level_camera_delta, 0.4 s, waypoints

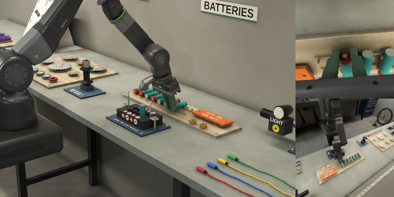R 95 660 1758, 27 94 21, -62 0 79, 20. Camera 693, 0 34 94, 100 -1 0

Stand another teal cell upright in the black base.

R472446483461482521489
